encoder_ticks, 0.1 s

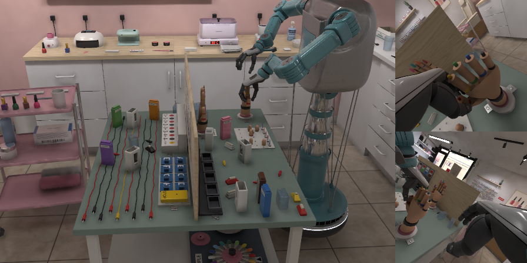R joints 49 75 -90 129 -24 -25 101, 385 -196 207, 28 36 -89, 84 36 41, 58, tips 15 10 124, 21 83 125, 4 83 125. L joints 61 25 -97 112 16 -85 96, 402 51 134, 1 0 -100, -100 0 -1, 24, tips 15 -27 124, 22 -66 125, 4 -66 125. Torso joints 417. Base. Camera 765 1960 921, -5 -89 -45, -100 5 0
2611,2903,1021,3518,1779,1762,3200,58,15,10,124,21,83,125,4,83,125,2737,2328,939,3319,2235,1078,3136,24,15,-27,124,22,-66,125,4,-66,125,417,0,0,2048

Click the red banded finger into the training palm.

2611,2903,1021,3518,1779,1762,3200,58,15,10,124,21,83,125,4,83,125,2739,2328,941,3322,2237,1075,3135,24,15,-28,124,21,-66,125,4,-67,125,417,0,0,2048
